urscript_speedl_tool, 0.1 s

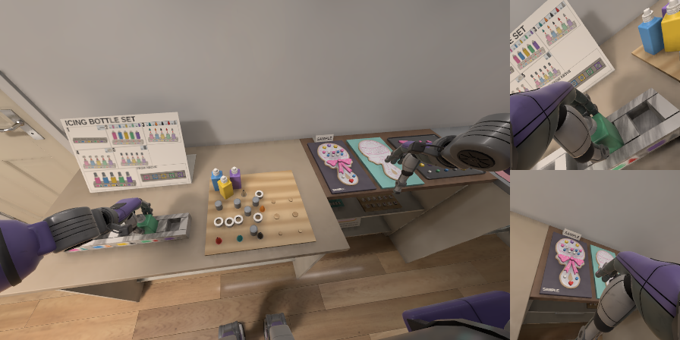R 394 368 312, 0 100 0, 34 0 94, 96, tips 15 -12 123, 21 106 124, 4 106 125, -13 107 122. L -361 526 242, 0 100 0, 11 0 -99, 41, tips 15 -17 124, 24 -73 126, 6 -73 126, -10 -44 56. Base. Camera 1429, 0 75 66, 100 0 0

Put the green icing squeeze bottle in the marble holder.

speedl(in_tool([0.000, 0.000, 0.000, 0.00, 0.00, 0.00]), a=5) # right
rq_move(0) # right
set_thumb([0.000, 0.000, 0.000]) # right
set_index([0.000, 0.000, 0.000]) # right
set_middle([0.000, 0.000, 0.000]) # right
set_ring([0.000, 0.000, 0.000]) # right
speedl(in_tool([0.000, 0.001, -0.044, 0.00, 0.00, 0.00]), a=5) # left
rq_move(117) # left
set_thumb([0.000, 0.034, 0.000]) # left
set_index([0.000, -0.046, 0.000]) # left
set_middle([0.000, -0.049, 0.000]) # left
set_ring([0.000, 0.005, 0.025]) # left
set_base([0.000, 0.000, 0.00])
